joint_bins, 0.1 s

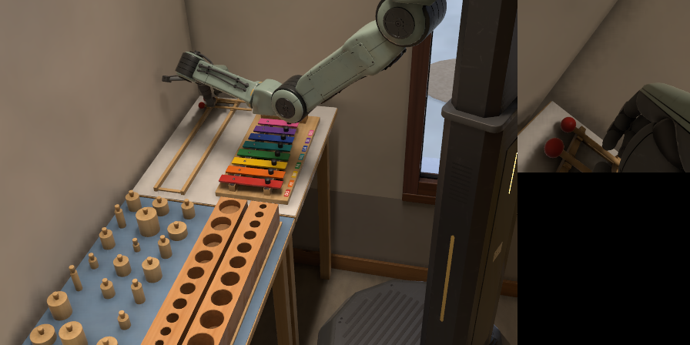R joints -5 41 58 -47 -85 70, 783 -93 785, 3 -20 -98, 37 -91 20, 7, tips 22 37 129, 24 75 130, 8 52 90, -13 48 80. Torso joints 542. Base. Camera -510 1148 1814, 54 -59 -60, -77 -63 -8

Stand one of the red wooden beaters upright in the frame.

128 128 128 128 128 128 16 128 128 128 128 128 128 128 128 128 128 128 128 125 128 128 128
